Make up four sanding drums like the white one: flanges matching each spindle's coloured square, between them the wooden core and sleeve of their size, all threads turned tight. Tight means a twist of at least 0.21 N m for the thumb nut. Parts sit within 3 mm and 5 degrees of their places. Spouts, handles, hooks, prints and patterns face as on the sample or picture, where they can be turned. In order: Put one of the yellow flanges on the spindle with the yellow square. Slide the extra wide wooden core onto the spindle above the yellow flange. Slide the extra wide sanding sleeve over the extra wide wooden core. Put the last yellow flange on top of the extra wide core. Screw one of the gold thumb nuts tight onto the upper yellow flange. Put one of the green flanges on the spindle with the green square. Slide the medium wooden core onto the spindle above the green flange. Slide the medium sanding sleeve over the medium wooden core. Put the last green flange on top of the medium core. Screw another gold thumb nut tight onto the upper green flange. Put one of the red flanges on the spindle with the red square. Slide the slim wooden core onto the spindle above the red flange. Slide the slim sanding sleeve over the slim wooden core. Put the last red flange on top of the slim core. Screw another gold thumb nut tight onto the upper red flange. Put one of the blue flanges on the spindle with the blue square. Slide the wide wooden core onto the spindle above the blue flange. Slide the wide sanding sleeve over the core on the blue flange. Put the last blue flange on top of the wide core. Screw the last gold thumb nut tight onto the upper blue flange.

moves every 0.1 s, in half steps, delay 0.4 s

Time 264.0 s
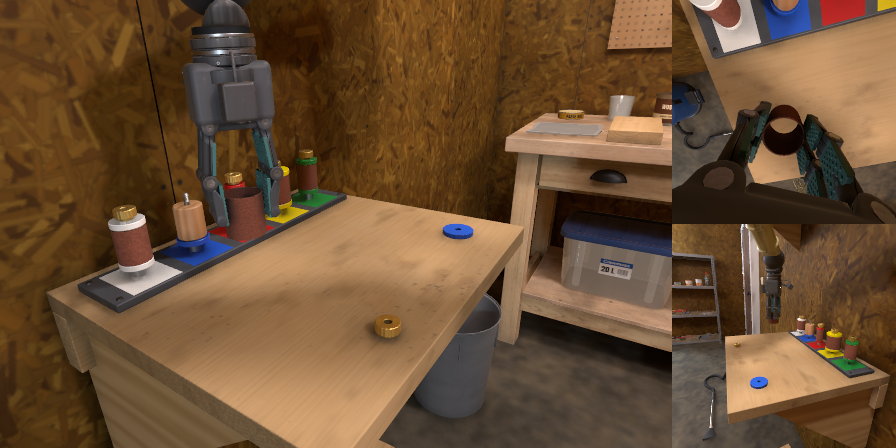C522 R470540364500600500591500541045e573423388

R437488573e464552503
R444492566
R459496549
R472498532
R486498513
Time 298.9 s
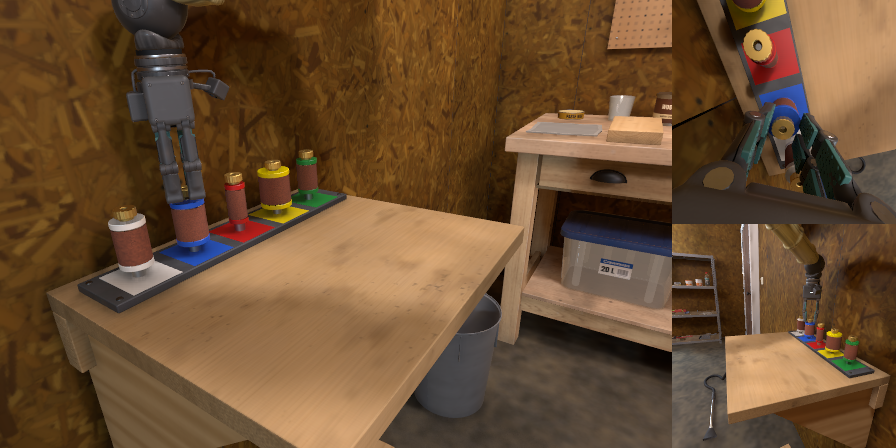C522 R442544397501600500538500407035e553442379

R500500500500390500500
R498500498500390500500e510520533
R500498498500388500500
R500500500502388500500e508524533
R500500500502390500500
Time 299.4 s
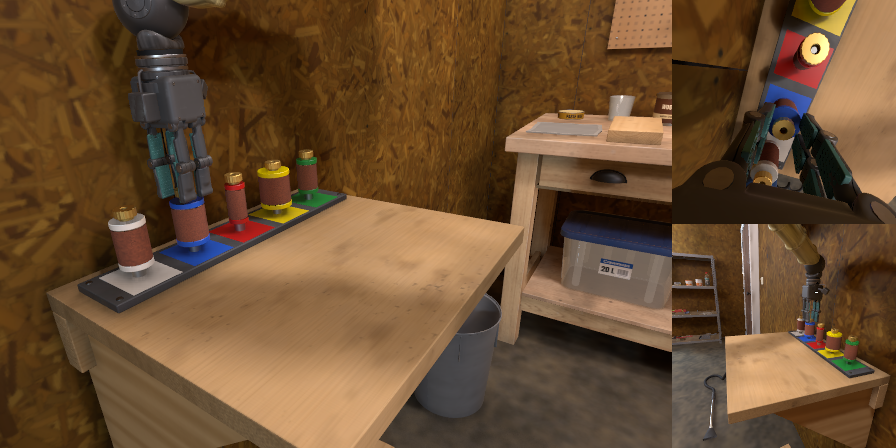C522 R442544397500600500589500454035e555445385

R500500498500388500500
R497498496500388500500e505522526
R499500496500388500500
R500500498500390500500e505524526
R500500498500392500500
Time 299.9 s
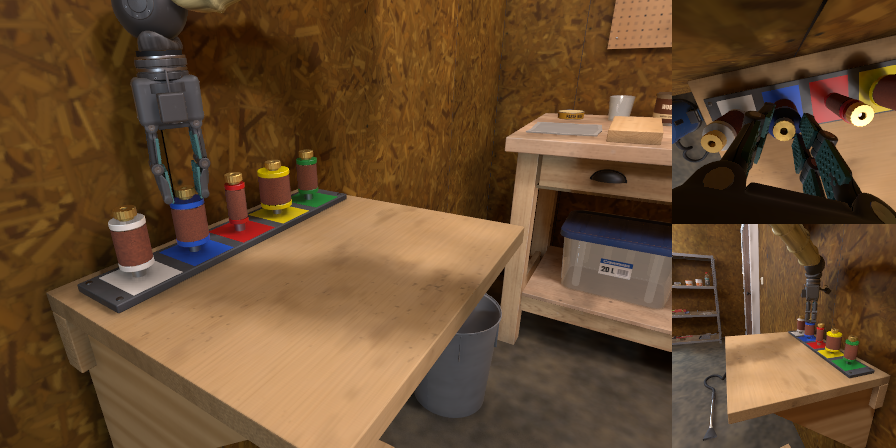C522 R442544397500600500585500553035e557451393

R502500498502394500500
R502500498502394500500e506520519
R502498498500394500500
R502500500500394500500
R502500498502394500500e507520517
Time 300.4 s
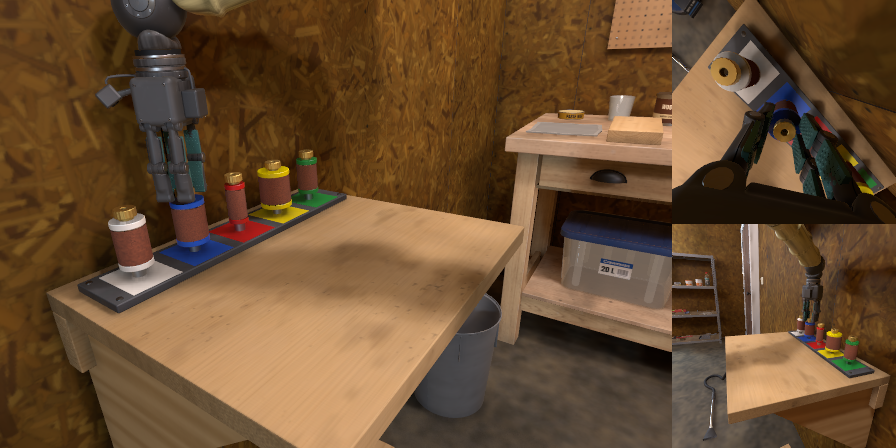C522 R441544397500600500499500600035e559456400

R501498496502394500500
R502498498500396500500
R502500500500406500500e503518514
R502502500500426500500
R500500500500464500500
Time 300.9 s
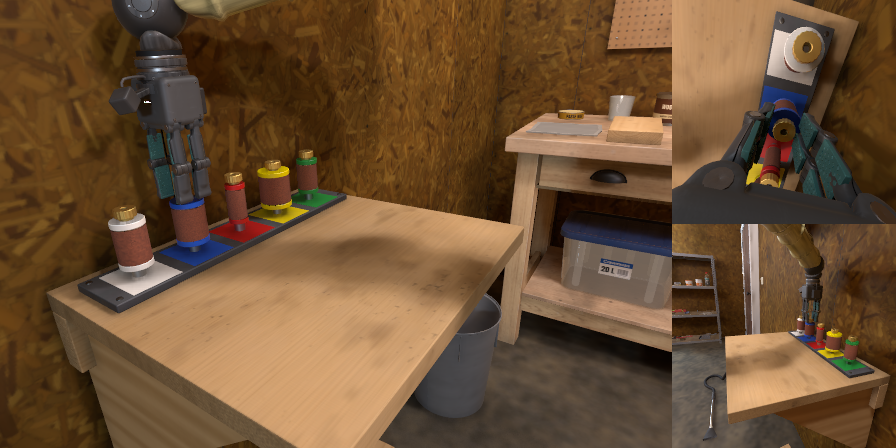C522 R442544396500600500416500554035e560461404

R500496498500490500500
hold
R502498498500500500482
hold
R500500500
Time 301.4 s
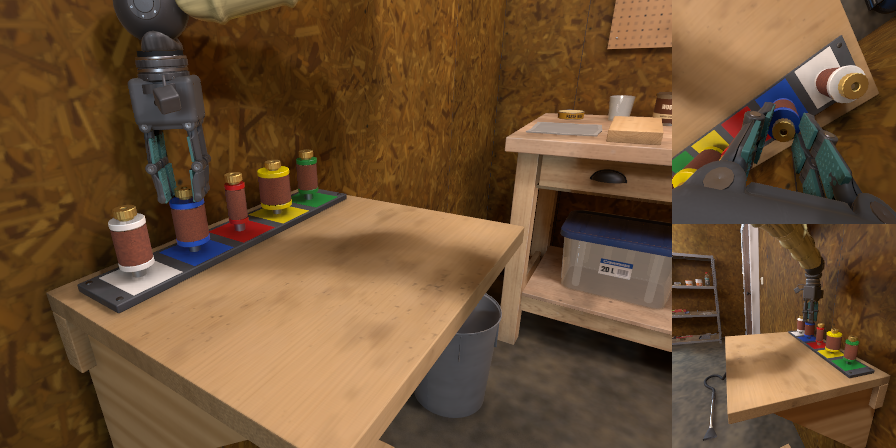C522 R442544397500600500400500495035e561465407

hold
R500500500500516500500
R500500500500550500500
R500500498500580500500e496488491
R500500498500598500500
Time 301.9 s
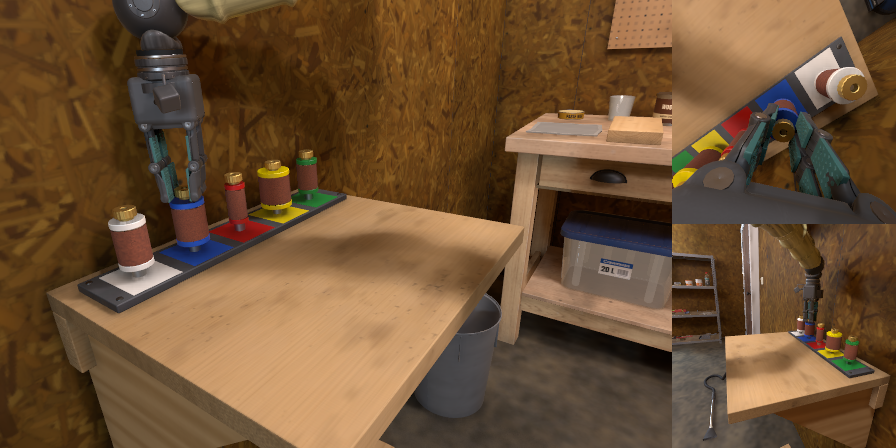C522 R442544396500600500400500495026e561465407

R500500498500604500500e497482486
R500500498500606500500
R500500498500608500500e495484485
R502500498500608500500
R502500498500606500500
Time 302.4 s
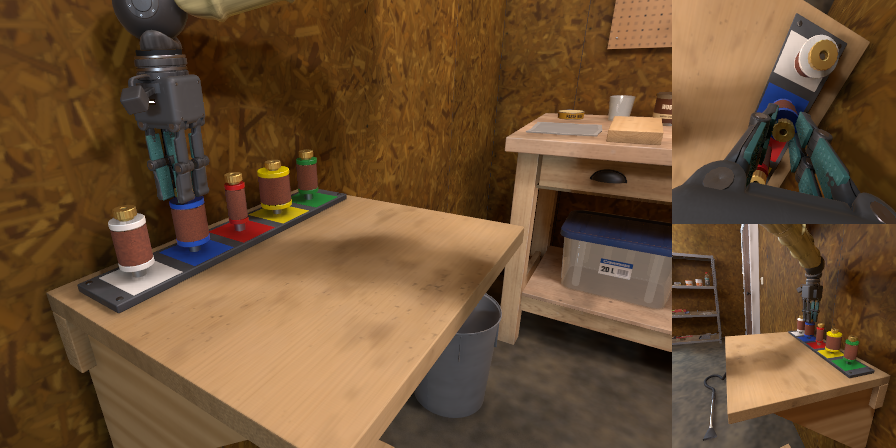C522 R441544396500600500415500553026e560462405

R502500498500606500500e495482483
R502500498498608498500
R502500498498608500500
R502498498500610500500e494480479
R501498496500612500500
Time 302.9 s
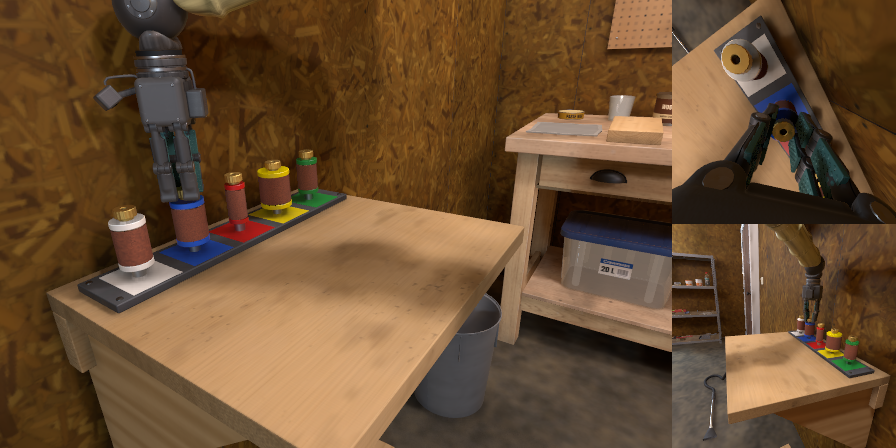C522 R441544397499600500498500600026e559457400

R501498496498612500500
R501498496498612500500
R501498496500612500500e493482473
R501498496500612500500
R501498496498612500500
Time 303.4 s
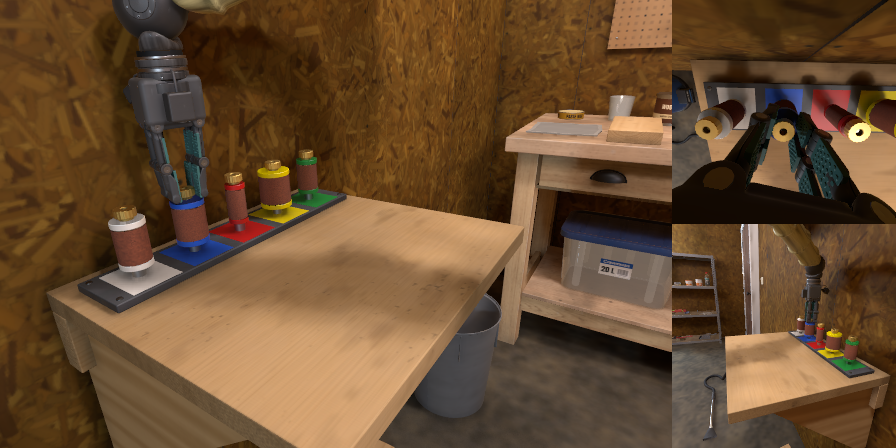C522 R442544397500600500584500554026e558452395

R501498496498610500500
R501498496500610500500e490482467
R501496496500602500500
R501496496500586500500
R499496496500552500500
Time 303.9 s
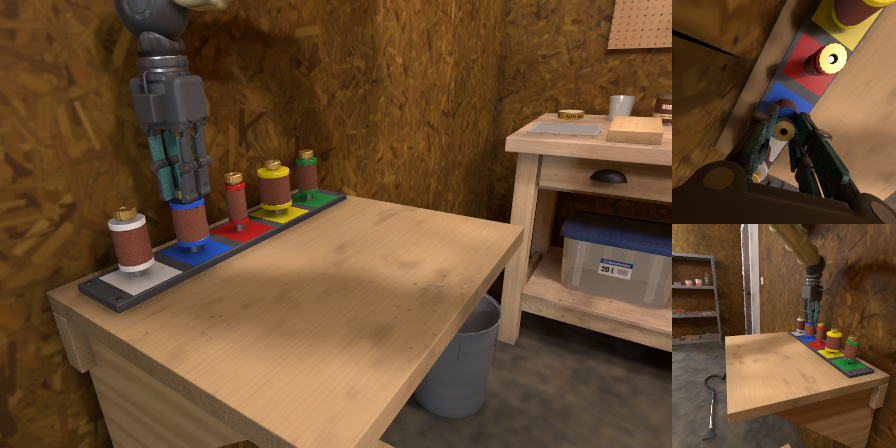C522 R442544397500600500589500455026e556446387

hold
hold
hold
R500496498500500500510
hold
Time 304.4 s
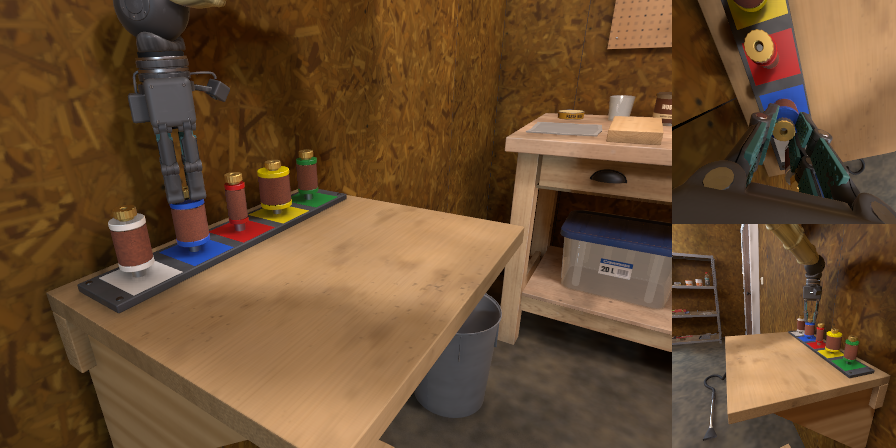C522 R442544397500600500537500407026e553443379

hold
hold
R502500500500480500500
R500500500500446500500e509508525
R500500500500416500500
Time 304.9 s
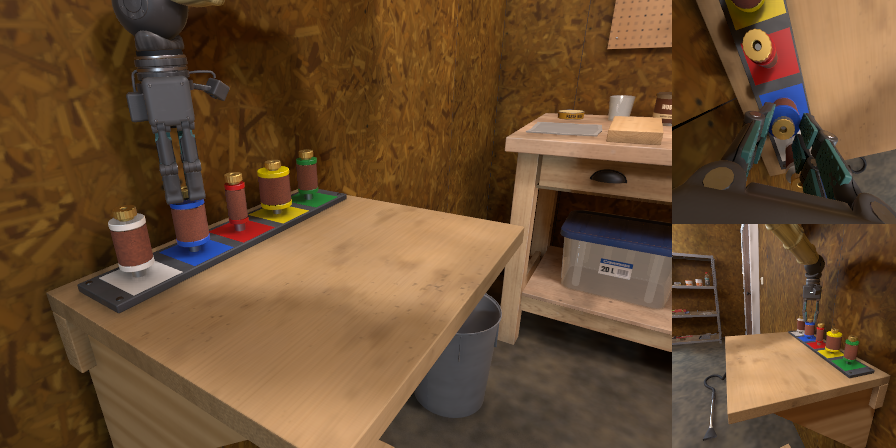C522 R442544397500600500537500407036e553442379

R500500502500398500500
R500502500500390500500e511520537
R500500498500388500500
R498498500502388500500e509524535
R498498498502388500500
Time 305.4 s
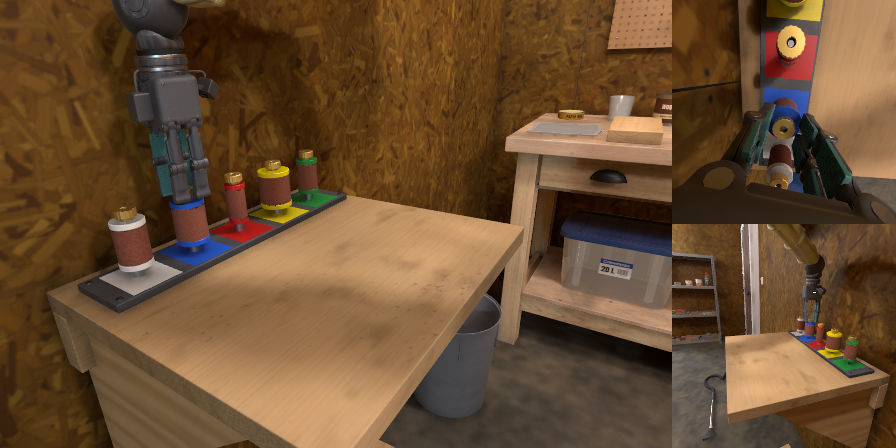C522 R442544397500600500574500432036e554444383

R500500498500388500500
R500500498500388500500e508524531
R500498498500390500500
R500500498500388500500
R500500498502388500500e504522522
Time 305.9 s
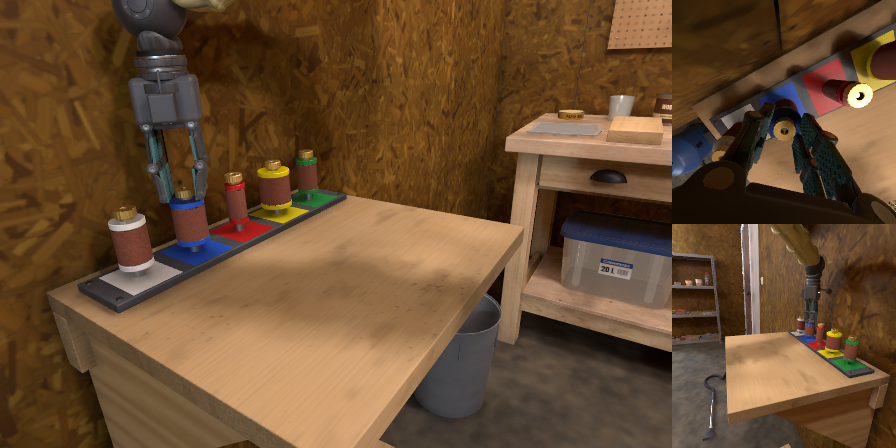C522 R441544397500600500596500529036e557449392

R501500496502392500500
R502500498500394500500
R502500498500394500500e504520520
R500500498502394500500
R502500498502394500500e503522518
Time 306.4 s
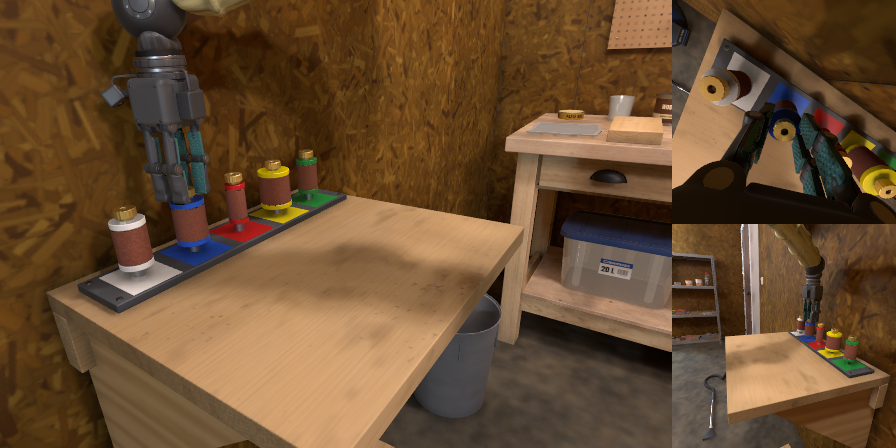C522 R441544397500600500524500597036e558455398

R502500498500394500500
R502500498500394500500
R502498500500396500500e501518514
R502498498502404500500
R502500500502418500500
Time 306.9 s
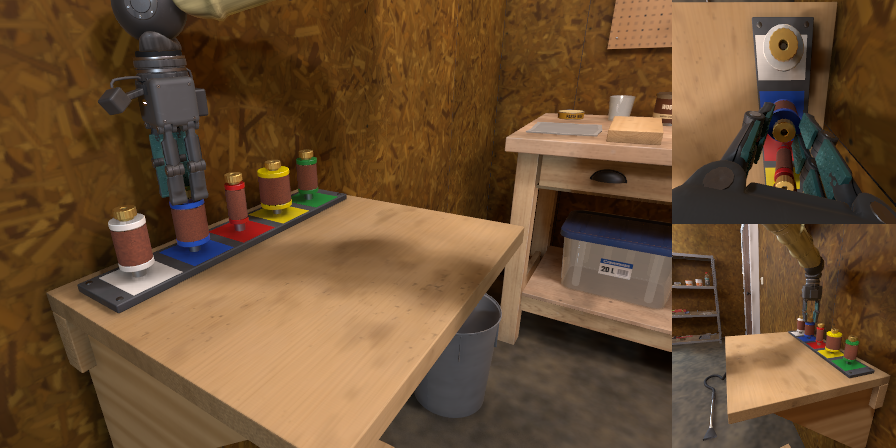C522 R442544396500600500432500573036e559460403

R502500498500452500500
hold
R500498498500498500500
R500498500500500500481
hold
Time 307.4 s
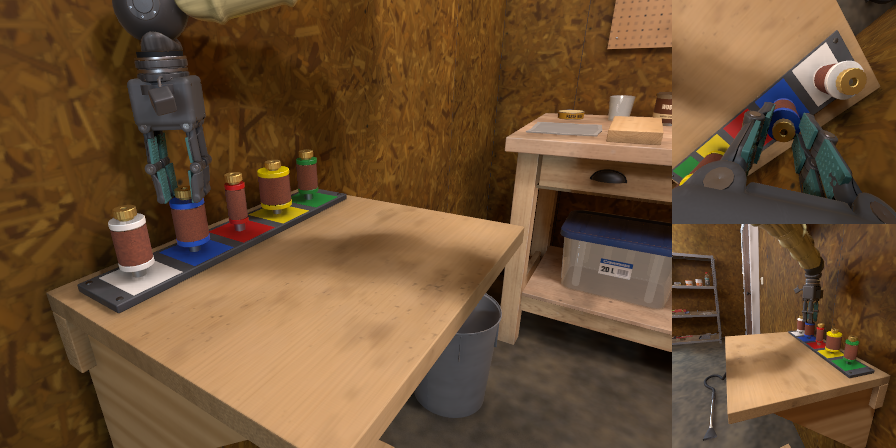C522 R442544396500600500400500502036e560464406

hold
R502498498
R502498498500508500500
R500498498500540500500e500498498
R500498498500572500500
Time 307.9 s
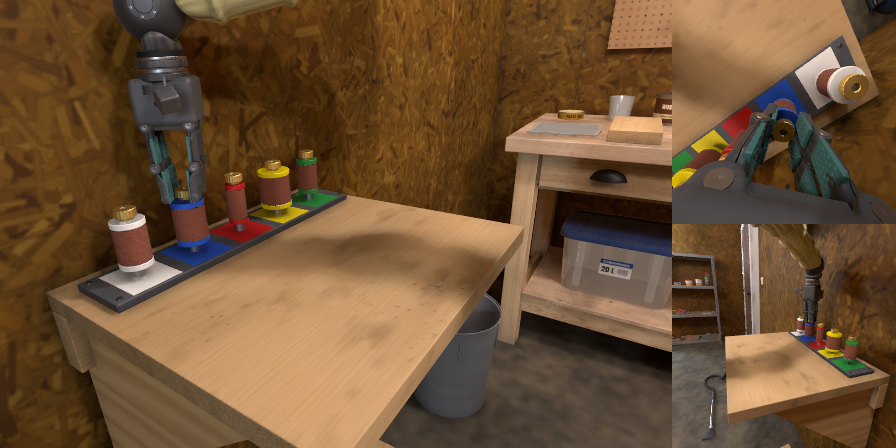C522 R442544396500600500400500495026e560465407

R500498498500594500500
R500498498500602500500e498484488
R500498498500606500500
R500498498500606500500
R500498498500608500500e497482484
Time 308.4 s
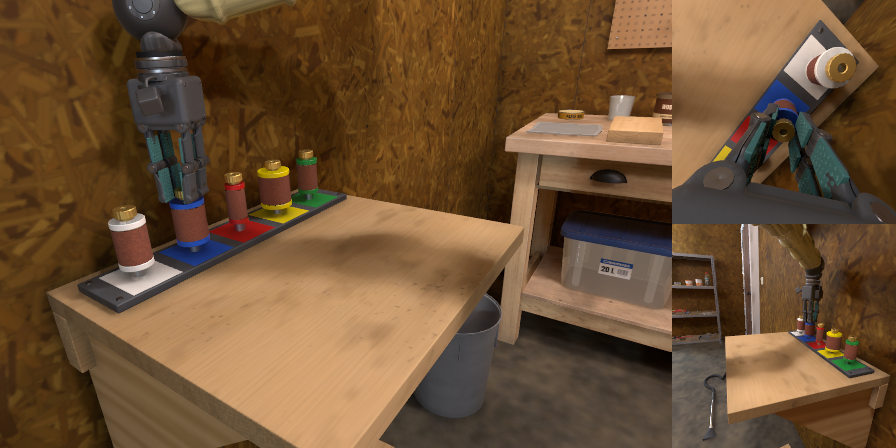C522 R442544396500600500405500530026e560464406

R500498498500606500500
R502498498500606500500
R502498498500606500500e497482482
R502498498500608500500
R502498498500612500500
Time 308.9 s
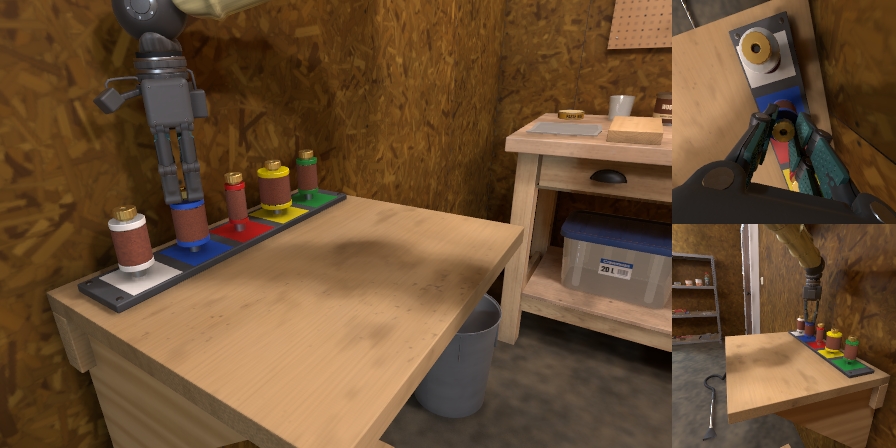C522 R441544397500600500473500596026e559459402

R502498498500610500500e494480479
R501498496500612500500
R502498498498614500500
R502496498498612500500e493480473
R500496498500612500500
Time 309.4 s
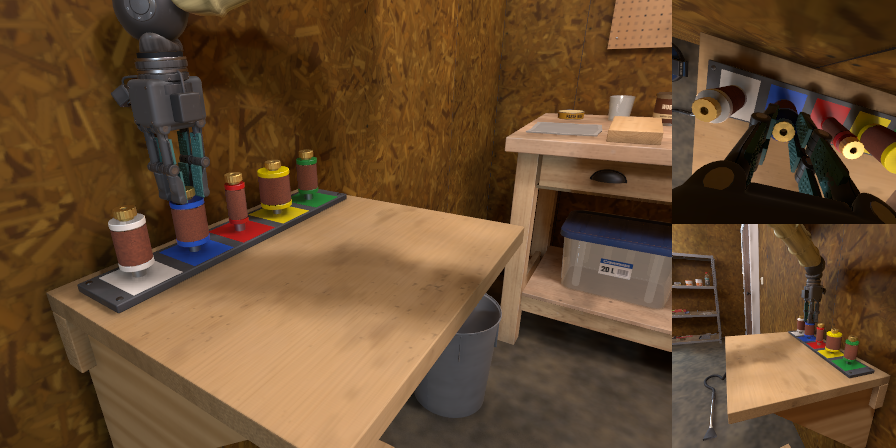C522 R441545397500600500567500575026e558454397

R500496498500612500500e492480471
R499496496500612500500
R501496496500612500500
R501496496500604500500e492482467
R501496496500592500500
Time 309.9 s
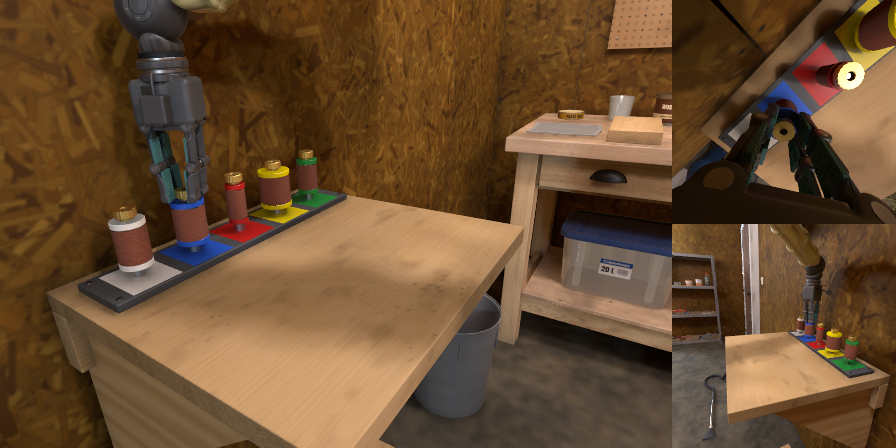C522 R442545397500600500600500491025e556448390

R501496496500562500500
R499496496500526500500
hold
hold
R500496498500500502510
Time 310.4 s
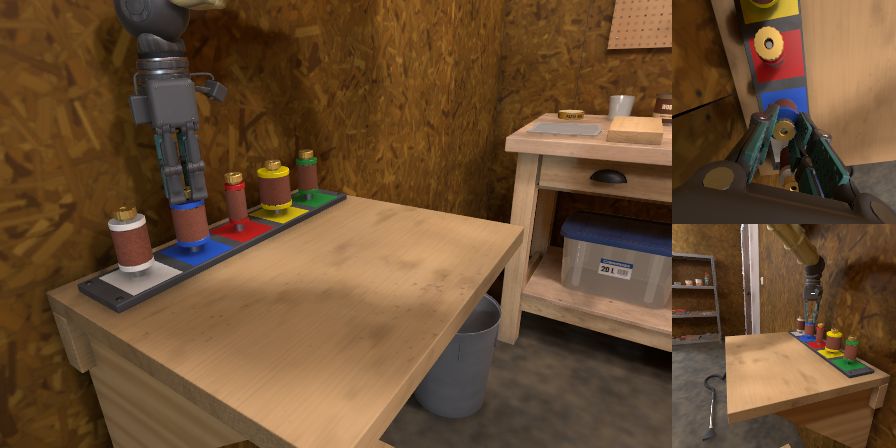C522 R442545397500600500543500410025e554443381

hold
hold
hold
R500500500500488498500
R502500500500456498500
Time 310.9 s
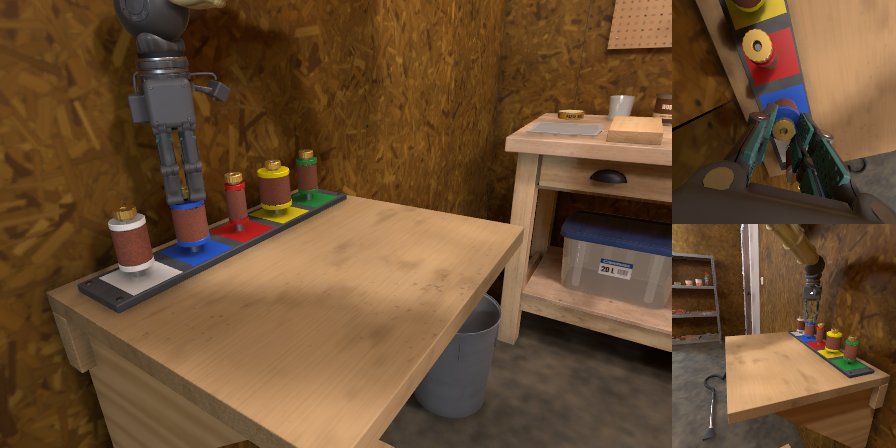C522 R442545397500600500537500407034e553443380

R500500500500424500500e510514531
R500500500500404500500
R500500500500392500500
R498500498502390500500e509522537
R500498498502388500500
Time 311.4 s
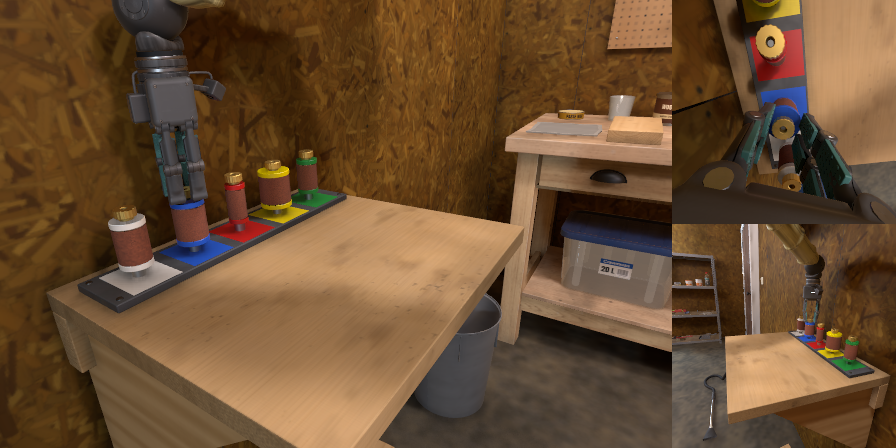C522 R442544397500600500550500413035e554443381

R500498500500388500500
R500500500500388500500
R498500498500388500500e506526529
R500500498500388500500
R500500498500388500500
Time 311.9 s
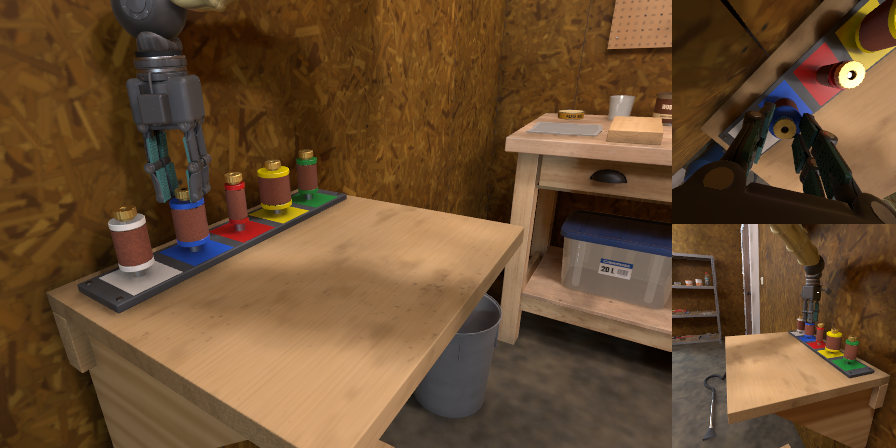C522 R442544397500600500600500503035e556448390

R500500498502388500500e504522522
R500498498502392500500
R502500498500394500500
R502500498500394500500e506522521
R502500498502394500500
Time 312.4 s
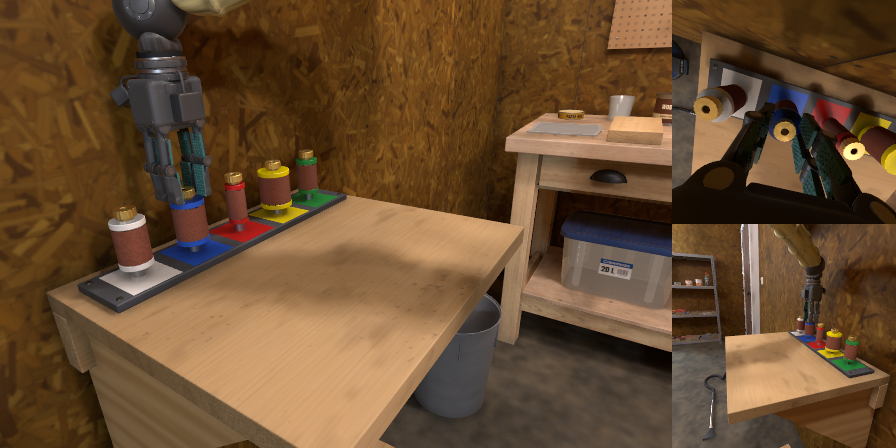C522 R441544397500600500549500587035e558454397

R502500498502394500500
R502500498500394500500e503520518
R502498498500394500500
R502500500500394500500e503520516
R502500498502400500500
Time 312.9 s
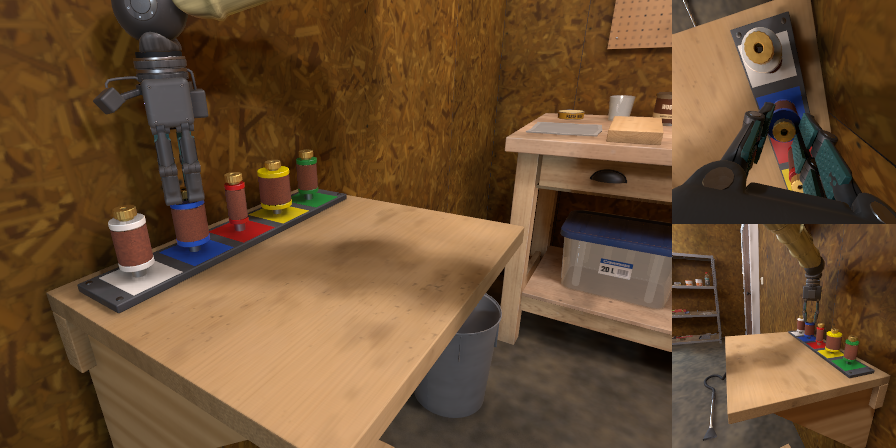C522 R441544397500600500453500588035e559459402

R502500498502412500500
R502498498500442500500e502512508
hold
R500500500500496500500
R500498500500500500482
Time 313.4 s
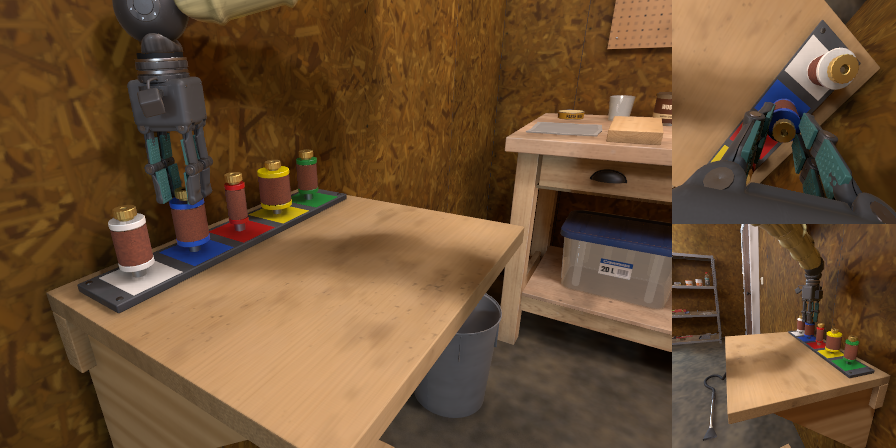C522 R442545396500600500401500513035e560464406

hold
hold
hold
R502500500500502500500
R500500500500524500500
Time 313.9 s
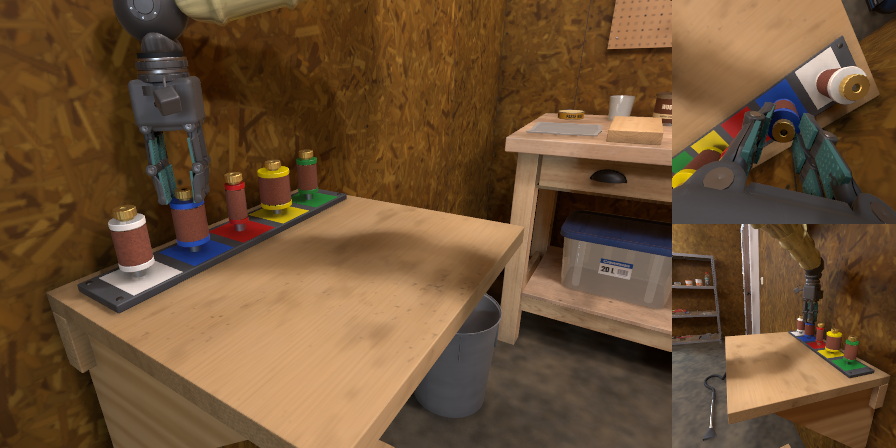C522 R442544396500600500400500495031e561466407

R500500498500552500500
R500500498500578500500e498488492
R500500498500596500500
R500500498500604500500
R500500498500608500500e497484486
R500500498500608500500
